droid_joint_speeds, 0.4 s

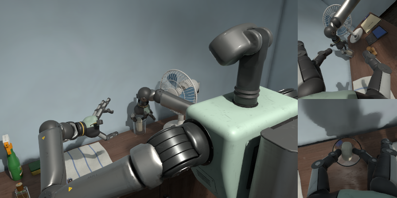R joints 54 -4 -27 53 -26 -80 148, 788 -49 96, 46 -8 -88, -14 -99 2, 26, tips 0 -24 144, 23 87 141, 0 20 146, -23 87 141. L joints 35 57 -22 95 -62 37 76, 569 202 263, 20 -95 -23, -56 8 -83, 81, tips 0 50 145, 23 -102 129, 0 -48 147, -23 -102 129. Torso joints 722. Camera -347 547 841, 78 -45 -43, -51 -86 -2

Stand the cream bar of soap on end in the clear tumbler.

[0.02, -0.01, 0.03, 0.02, -0.01, -0.04, -0.01, 0.73, 0.000, -0.011, 0.001, 0.000, 0.000, 0.002, 0.000, 0.010, 0.001, 0.000, 0.000, 0.002, 0.00, 0.00, 0.00, 0.00, 0.00, 0.00, 0.00, 0.35, 0.000, 0.000, 0.000, 0.000, 0.000, 0.000, 0.000, 0.000, 0.000, 0.000, 0.000, 0.000, 0.000]
